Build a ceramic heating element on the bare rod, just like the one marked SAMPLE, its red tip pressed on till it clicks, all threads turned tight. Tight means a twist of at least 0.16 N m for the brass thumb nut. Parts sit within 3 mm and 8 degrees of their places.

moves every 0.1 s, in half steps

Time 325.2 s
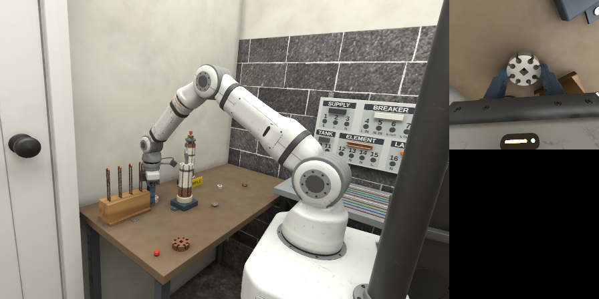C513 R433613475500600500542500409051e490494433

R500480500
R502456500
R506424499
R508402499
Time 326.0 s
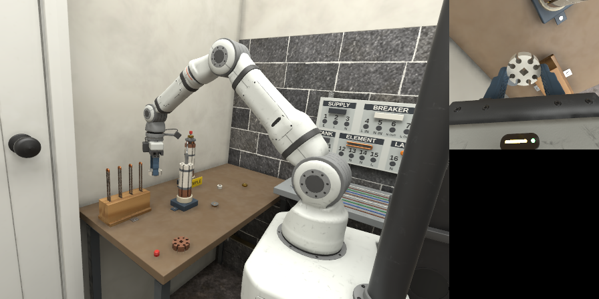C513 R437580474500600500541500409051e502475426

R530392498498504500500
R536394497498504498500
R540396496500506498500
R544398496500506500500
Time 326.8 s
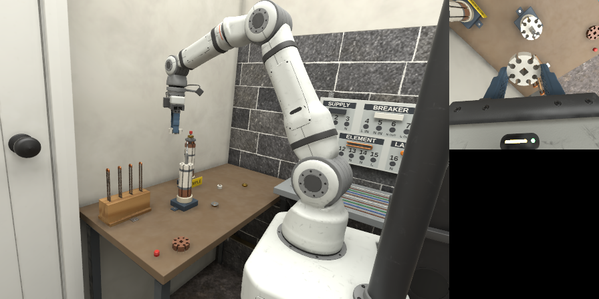C513 R457539472500600500532500405051e525456413

R564506495500510500500
R538524497
R514522500
hold
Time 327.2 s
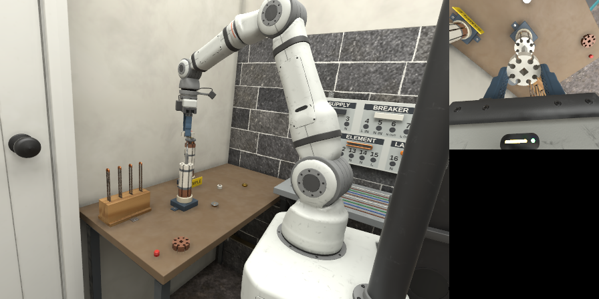C513 R467542471500600500528500404051e531453410

R502500500
hold
R500502500500502500506
R500510498
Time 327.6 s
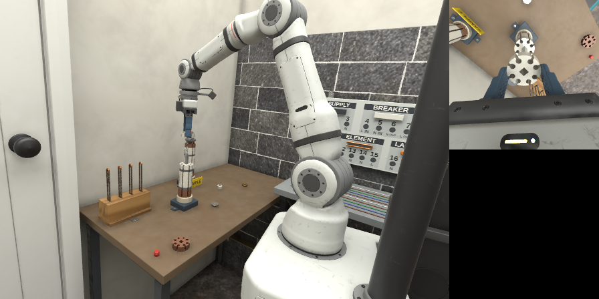C513 R467542471500600500527500404051e531453410

R500520498
R500528498
R500534498
R500546498
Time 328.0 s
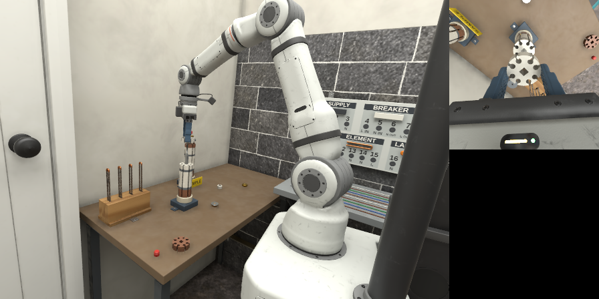C513 R467548471500600500527500404051e529454412

R500556500
R502554500
R502544500
R500540498499500504500
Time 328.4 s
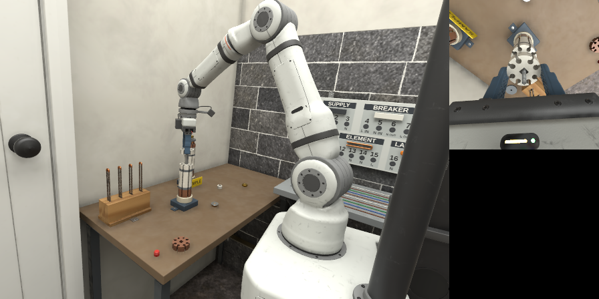C513 R467559471500600500527500404051e526456414

R500540500497500510500
R500526498493500521500
R498510498492500529500
R498504498491500534500
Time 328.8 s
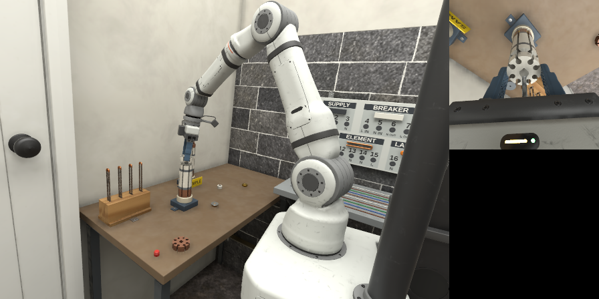C513 R467565471485599496527500404051e528456416

R497504496489500534500
R497504496489500534500
R500504498492500531500
R500508498495500521500
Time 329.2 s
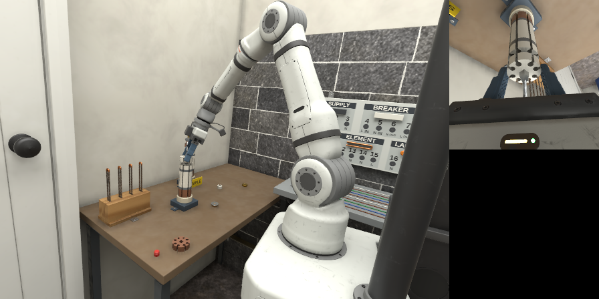C513 R467565471461592489527500404051e533455418

R500510498495500511500
R500512498497500505500
R500510498
hold
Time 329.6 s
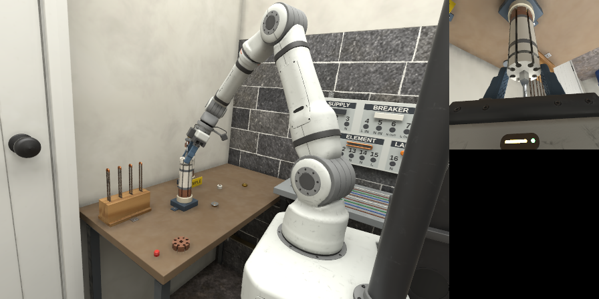C513 R467567471456589488526500404051e534455419

hold
hold
R500500498500500500517
R502498498
R502498500
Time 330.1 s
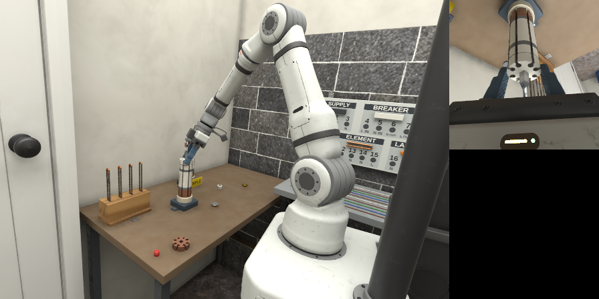C513 R467568470456589488526500404054e534455419

R506496501
R517490506
R531484506
R560484493501500496500
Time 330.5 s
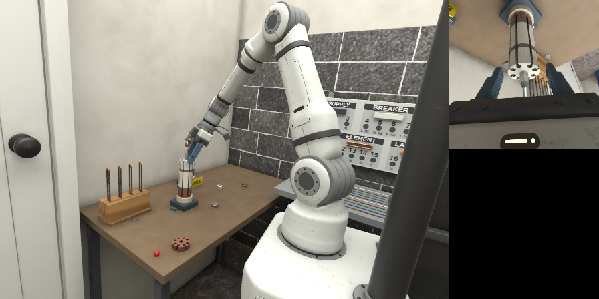C513 R470566471456589488527500404068e536454418

R581492476501500492500
R575514447502502486500
R554540424505504481500
R527556409505504479500
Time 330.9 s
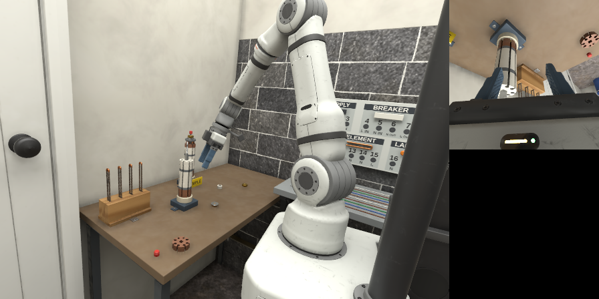C513 R485569461465593491525500403068e542450410

R509558406505504481500
R495560408503504481500
R485560407503504481500
R479560410503502481500
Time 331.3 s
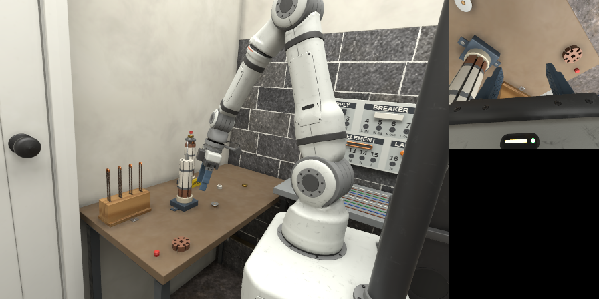C513 R484582441478597495522500402068e537450405

R479560410504502483500
R477560410504504483500
R477558410502504484500
R477558410502504484500
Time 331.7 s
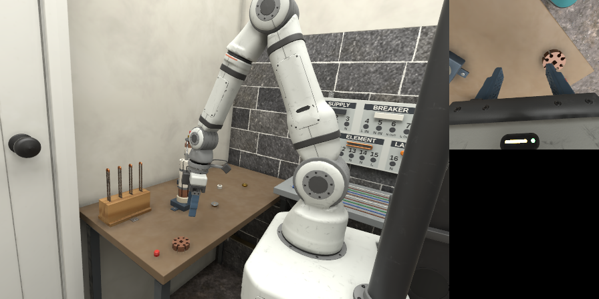C513 R479595421490600498520500402068e522454402

R478554416502504486500
R482542434503502490500
R488528457501502492500
R495512479
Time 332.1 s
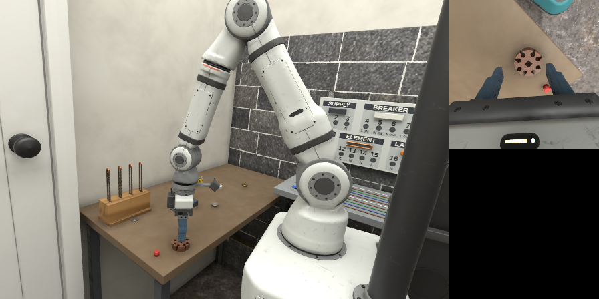C513 R475605407500600500518500402068e509459397

hold
R500500500
hold
R500502500
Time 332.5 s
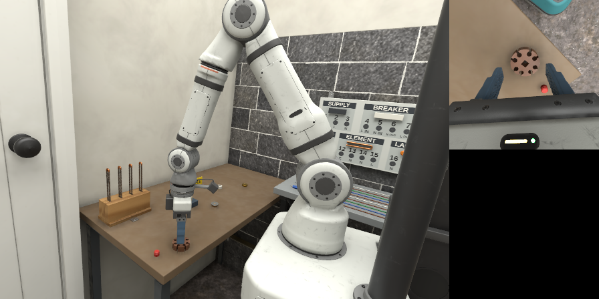C513 R475605406500600500518500402068e508460396

R500510498
R500522498
R500530498
R500530500
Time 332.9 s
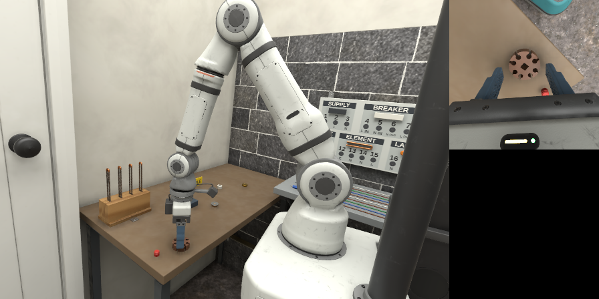C513 R475609405500600500518500402068e504463397

R500522500
R500514500
hold
hold
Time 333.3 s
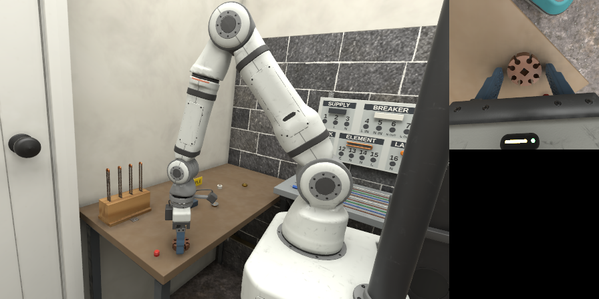C513 R475613405500600500518500402068e501465398

hold
R500500500500498500475
hold
R500500500500500500500
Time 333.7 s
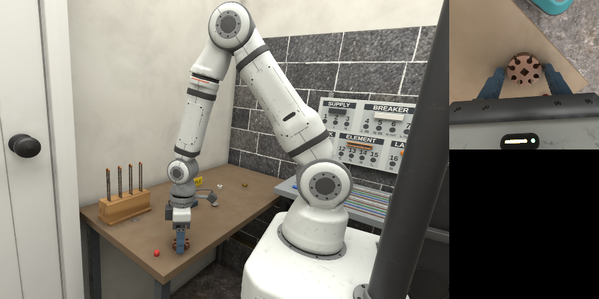C513 R475613405500600500519500402060e501465398

hold
hold
hold
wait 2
R500484500500500500490
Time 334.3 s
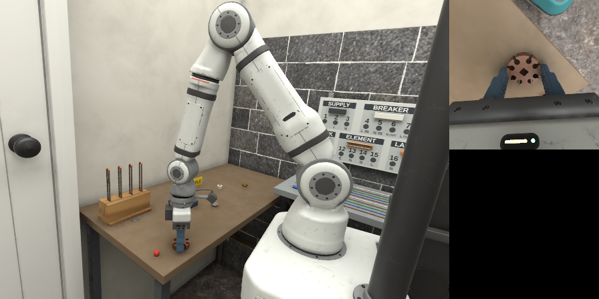C513 R475613405500600500518500402051e501465398

R500462502
R499434506
R497412510
R498402516500502500500
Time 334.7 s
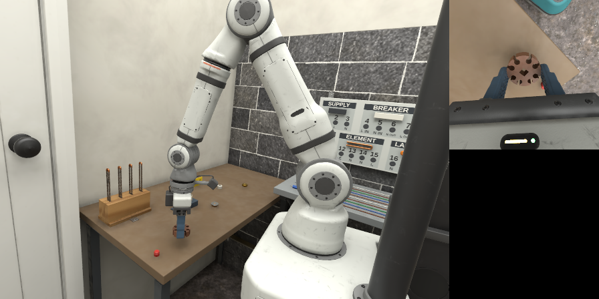C513 R474600407500600500518500402051e513457396

R498402525
R495404533
R496406539
R495408547500502498500
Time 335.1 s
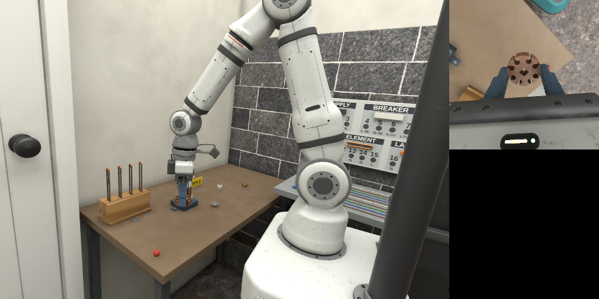C513 R474579413499600500517500402051e531449393

R492414556
R491420564
R492424568
R491430574500502500500
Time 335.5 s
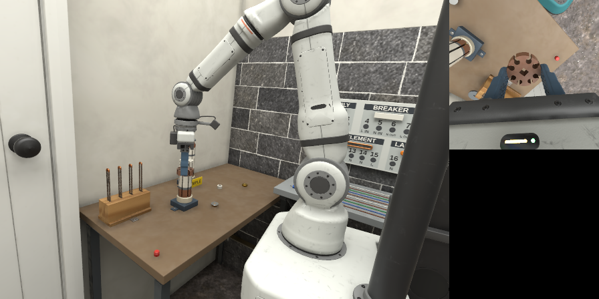C513 R472560427500600499516499401051e539447393

R489434578
R488440585
R488446587502502500500
R489454591
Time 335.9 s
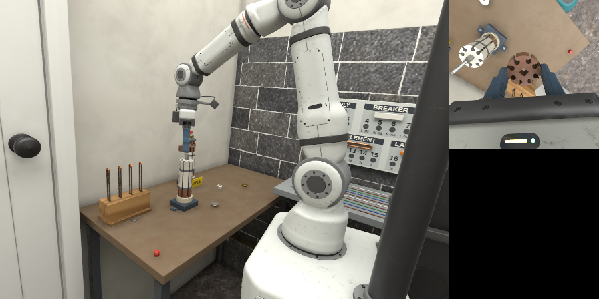C513 R470547445500600499515499401051e539448397

R489462593
R488474597
R487488593500502500500
R490500572
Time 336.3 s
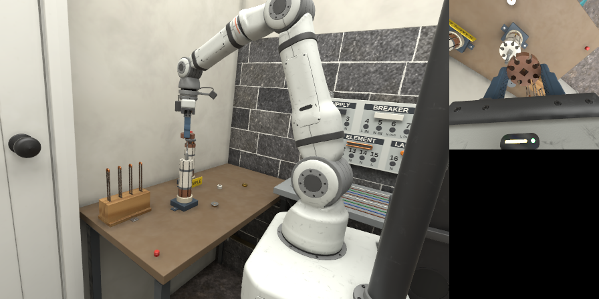C513 R468541465500600499514499401051e533451407

R495504547
R499502520
hold
R500500500
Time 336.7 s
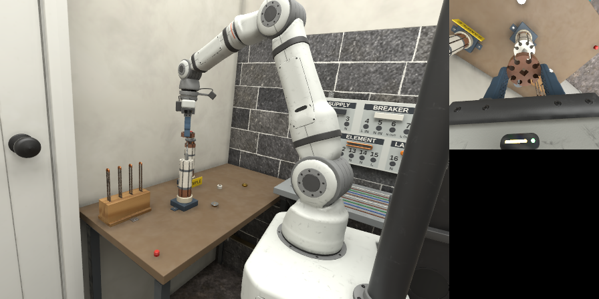C513 R467542472500600499514499401051e530453411

hold
R500502500500500500507
R500512498
R499522496502500502500
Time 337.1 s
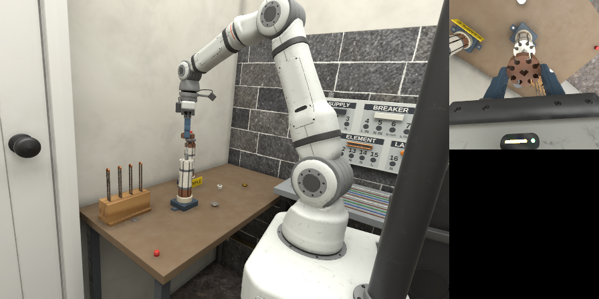C513 R467544471500600499514499401051e530453411

R500530498
R500536498
R500550500
R500560500
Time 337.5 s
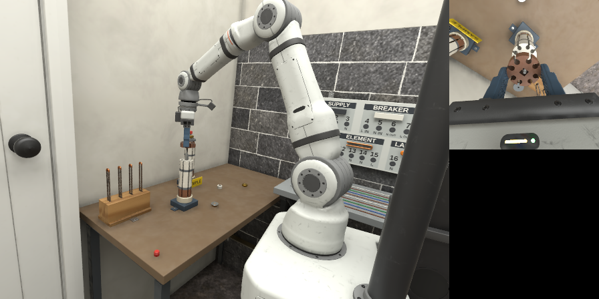C513 R467553471500600500514500401051e528454412

R500556500
R500544500
R500534500
R500528500
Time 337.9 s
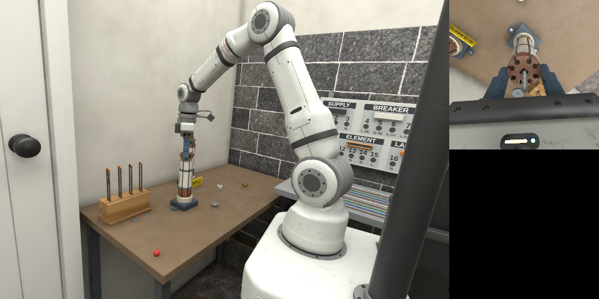C513 R467563471500600500514500401051e525457415

R498518500
R498510500
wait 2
R500500502
hold
